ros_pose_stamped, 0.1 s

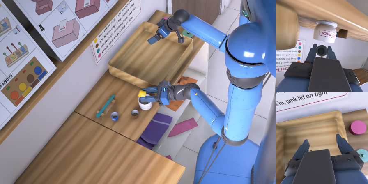R 495 -366 116, 60 -22 -77, -34 -94 0, 94. L 487 -19 79, 96 2 -29, -2 100 -1, 36. Base. Camera 139 1037 1554, 20 -57 -79, -97 -21 -10
right_pose: {position: {x: 0.4949, y: -0.3661, z: 0.1165}, orientation: {x: 0.926, y: -0.162, z: 0.336, w: 0.059}}
right_gripper: {position: 0.0940}
left_pose: {position: {x: 0.4866, y: -0.0187, z: 0.0795}, orientation: {x: -0.011, y: 0.802, z: 0.002, w: 0.597}}
left_gripper: {position: 0.0359}
base: {forward: 0.0000, left: 0.0000, turn_left: 0.000}

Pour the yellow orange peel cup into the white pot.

right_pose: {position: {x: 0.4952, y: -0.3662, z: 0.1163}, orientation: {x: 0.926, y: -0.162, z: 0.336, w: 0.059}}
left_pose: {position: {x: 0.4905, y: -0.0181, z: 0.0800}, orientation: {x: -0.057, y: 0.870, z: 0.029, w: 0.490}}
left_gripper: {position: 0.0322}
base: {forward: 0.0002, left: 0.0002, turn_left: 0.000}
